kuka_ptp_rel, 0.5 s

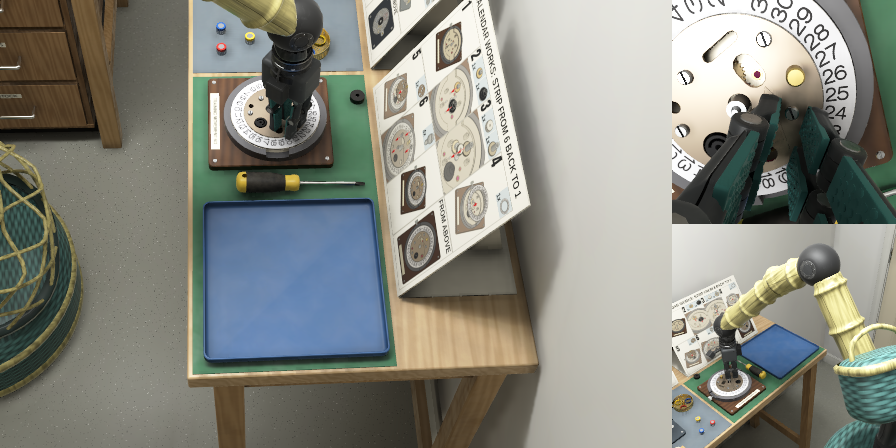R joints 148 9 0 105 -12 -43 -41, 725 -293 55, -1 -1 -100, 70 -72 0, 17. Torso joints 556. Camera 477 -1299 1396, 18 50 -85, 97 -23 7

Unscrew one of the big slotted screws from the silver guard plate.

PTP_REL {A1 -0.25, A2 0.09, A3 0.02, A4 -0.13, A5 -0.18, A6 -0.06, A7 1.16}
GRIP(0.4)
